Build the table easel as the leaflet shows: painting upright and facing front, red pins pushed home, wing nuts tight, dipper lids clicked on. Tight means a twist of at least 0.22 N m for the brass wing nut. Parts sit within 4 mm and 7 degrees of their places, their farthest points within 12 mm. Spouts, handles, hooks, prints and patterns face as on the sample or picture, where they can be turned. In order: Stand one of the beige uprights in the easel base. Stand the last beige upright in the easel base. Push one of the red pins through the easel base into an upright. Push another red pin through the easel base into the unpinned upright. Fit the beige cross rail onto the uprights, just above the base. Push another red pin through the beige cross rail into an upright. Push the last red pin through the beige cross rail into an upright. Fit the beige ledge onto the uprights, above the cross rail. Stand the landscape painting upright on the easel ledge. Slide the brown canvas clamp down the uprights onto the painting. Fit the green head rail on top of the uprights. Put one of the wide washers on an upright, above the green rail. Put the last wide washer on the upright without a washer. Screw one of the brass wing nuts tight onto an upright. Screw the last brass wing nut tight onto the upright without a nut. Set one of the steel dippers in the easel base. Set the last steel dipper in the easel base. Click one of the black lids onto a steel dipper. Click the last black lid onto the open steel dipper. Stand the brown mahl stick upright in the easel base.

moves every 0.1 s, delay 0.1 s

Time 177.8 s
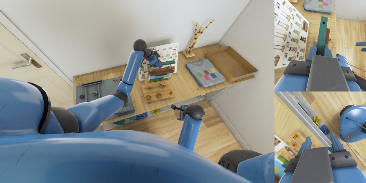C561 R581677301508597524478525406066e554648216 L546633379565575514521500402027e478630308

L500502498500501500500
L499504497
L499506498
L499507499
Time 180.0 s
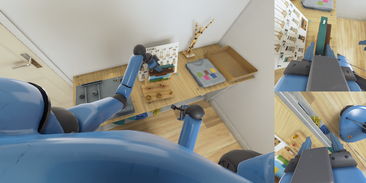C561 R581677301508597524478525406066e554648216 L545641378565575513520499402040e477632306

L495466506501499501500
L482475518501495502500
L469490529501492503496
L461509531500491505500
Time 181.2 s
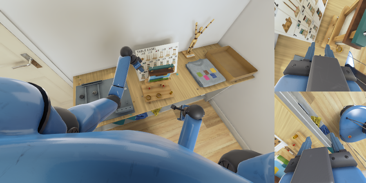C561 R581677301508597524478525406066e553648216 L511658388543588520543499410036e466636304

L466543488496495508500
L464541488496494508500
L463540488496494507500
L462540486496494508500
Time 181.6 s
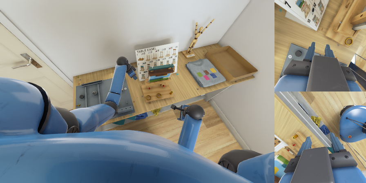C561 R581677301508597524478525406066e554648216 L496677382532593517550499414036e462641296

L462538486496495508500
L468538487496496507500
L477536490497496505500
L487528493498498503500
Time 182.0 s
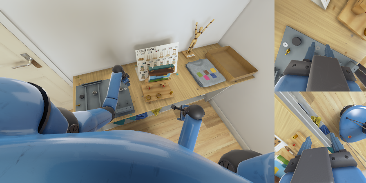C561 R581677301508597524478525406066e554648216 L480695376520597513557499418036e458644290

L495518497
L499509499500500501500
hold
hold
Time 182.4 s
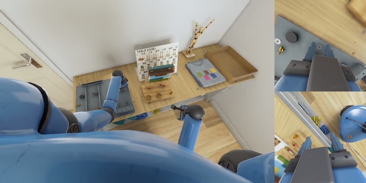C561 R581677301508597524478525406066e554648216 L477704374517598512558499419036e457644288

hold
L500504500500499500500
L501509501
L501511501
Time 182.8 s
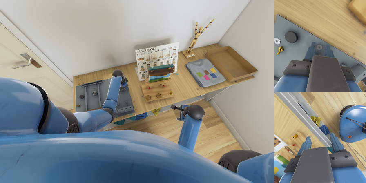C561 R581677301508597524478525406066e554648216 L477705375517598512559500419036e458645288

L500509500501500500500
L500506500
L500503500
hold
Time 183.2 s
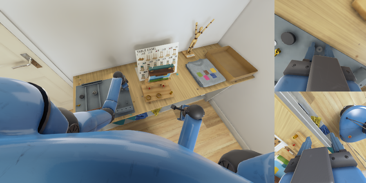C561 R581677301508597524478525406066e554648216 L477709375517598513559500419036e458645288

L500501500500500500464
hold
hold
hold
L499501500
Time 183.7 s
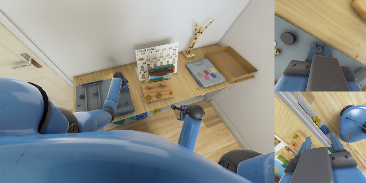C561 R581677301508597524478525406066e553648217 L477709375517598513559500419021e458644289

hold
L499500500
L500494500
L501486501
L506474504500499500500
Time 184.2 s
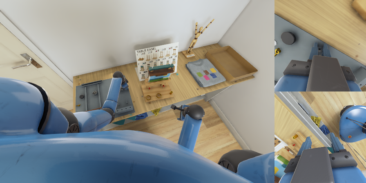C561 R581677301508597524478525406066e554648216 L477708375517598513559500419019e458645288

L513465509
L524465517499498500500
L534469523499497499500
L539471525499497499500
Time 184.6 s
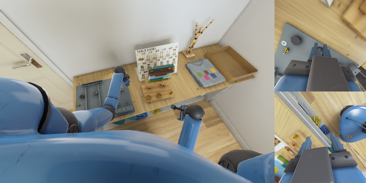C561 R581677301508597524478525406066e554648217 L483695379517598513561500421019e460643293

L540472524499497499500
L540470522499496499500
L539467519500496499500
L538464517500497500500
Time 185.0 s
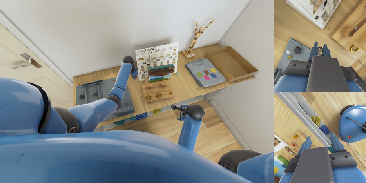C561 R581677301508597524478525406066e554648216 L500682389517598512565498424019e468634306

L537463515500497500500
L536462514500496500500
L535461511500496500500
L536459507501497499500
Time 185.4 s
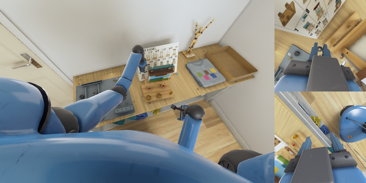C561 R581677301508597524478525406066e554648216 L517666396516598513569498428019e478624316

L536459504501497499500
L537460500500497500500
L538462497500496501500
L539464493501496500500
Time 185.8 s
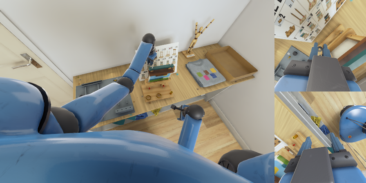C561 R581677301508597524478525406066e554648216 L533648398516598514573498431019e488613322

L541467489501497500500
L542471484500497500500
L543475481500497500500
L541484479500497501500
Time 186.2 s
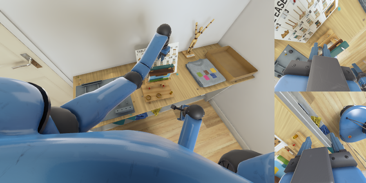C561 R581677301508597524478525406066e554648216 L551634394514598516576499435019e499602322

L536492479500498501500
L524501485500499500500
L512507492
L504506497
